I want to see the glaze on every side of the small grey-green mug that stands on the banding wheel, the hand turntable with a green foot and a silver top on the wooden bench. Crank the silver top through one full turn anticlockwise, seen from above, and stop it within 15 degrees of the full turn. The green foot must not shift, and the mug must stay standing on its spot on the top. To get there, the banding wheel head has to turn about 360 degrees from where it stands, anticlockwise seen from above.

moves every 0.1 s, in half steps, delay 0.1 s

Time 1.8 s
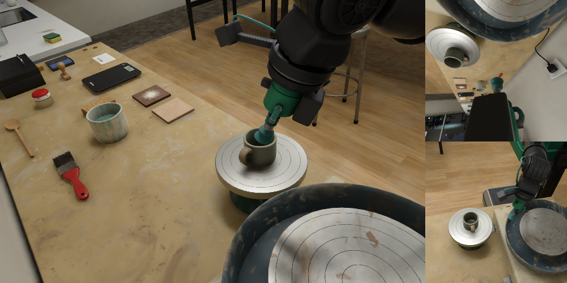C540 R511565327467594511463498407040e550527328

hold
R502502504496504502500
R504506508493512505500
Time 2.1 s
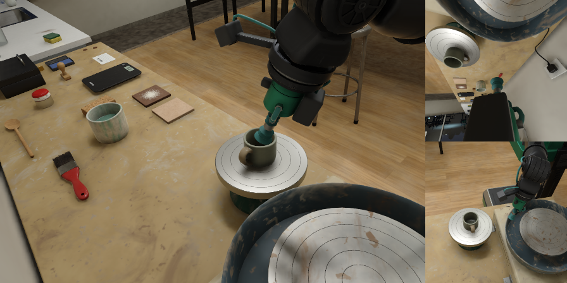C540 R511565327467594511463498407040e550527328

R508512515488520508500
R511516517483526511500
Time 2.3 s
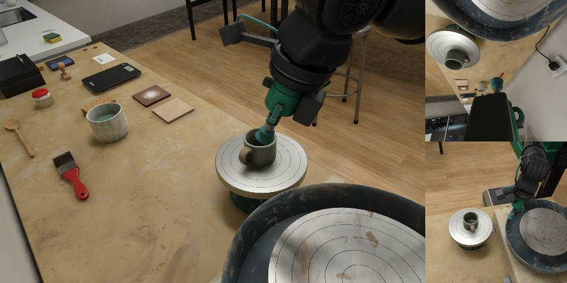C540 R512566328466594510458494409040e551528329

R515520523480530512500
R515520523477532512500
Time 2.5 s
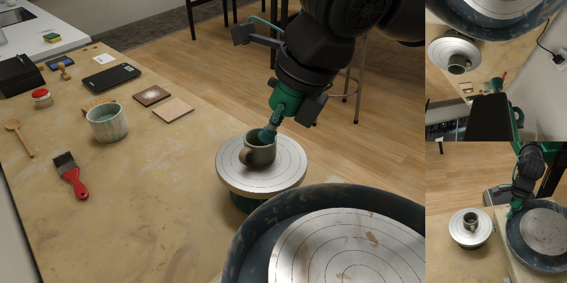C540 R513568330463593507450486415040e553530332

R515522523477532512500
R513522524475532511500
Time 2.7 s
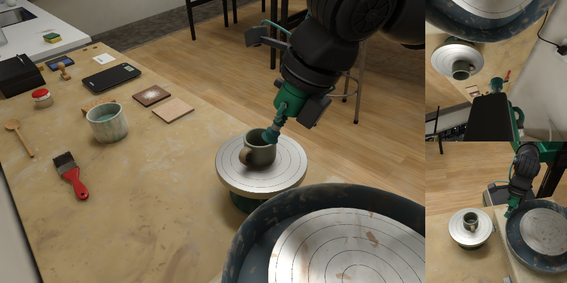C540 R514570332460591504441477423040e557532335

R515522526477532509500
R515524526477532509500
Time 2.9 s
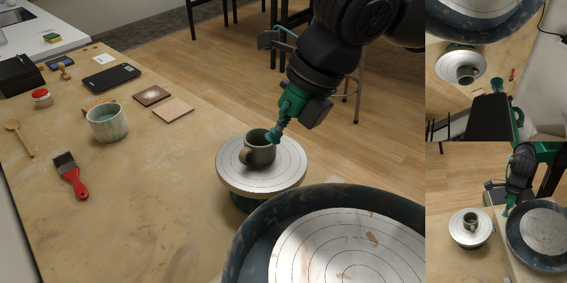C540 R516573335457590501434469432040e560535339

R515524526475532508500
R517526527475532508500
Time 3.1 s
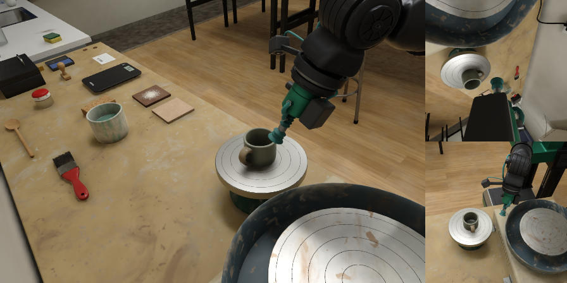C540 R517575337454589498428461443040e563538342

R517526527476530506500
R517526527475530505500
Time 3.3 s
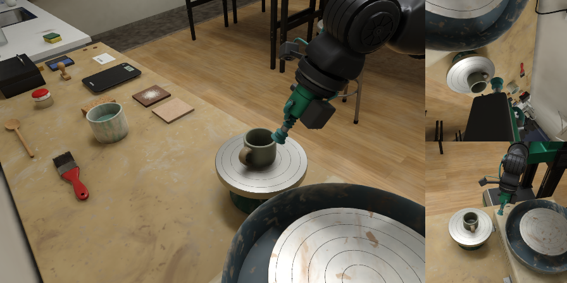C540 R519578340451587496423455456040e566541346

R515526526475530505500
R515528528475532505500
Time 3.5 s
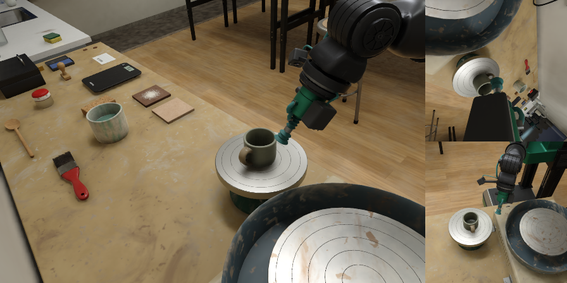C540 R521581343449586493419450468040e569544349

R517528527473532504500
R515526526473532504500
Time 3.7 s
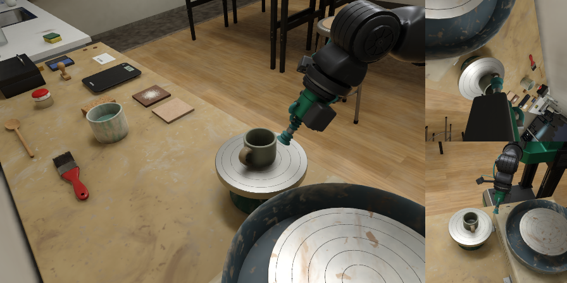C540 R522584346447584492418446482040e571547352

R517526527473530504500
R517528527473530501500
